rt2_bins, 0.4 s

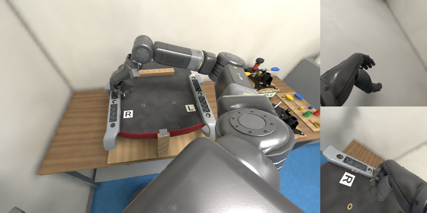R 452 -208 314, 0 0 -100, 69 73 0, 0, tips 17 35 106, 18 56 109, 6 44 66, -10 42 59, -21 40 54. L 446 277 352, 95 -8 -29, -30 -23 -93, 60, tips 15 -9 124, 21 -84 125, 4 -84 125, -13 -85 121, -28 -87 109. Base. Head -43 50. Camera 49 -53 709, 47 -44 -77, -68 -73 0

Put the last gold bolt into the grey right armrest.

0 89 187 127 127 127 171 255 128 128 128 128 128 128 128 128 129 128 128 128 128 128 129 128 128 128 128 128 128 96 128 128 128 128 128 128 128 128 128 128 128 128 128 128 128 128 128 128 128 128
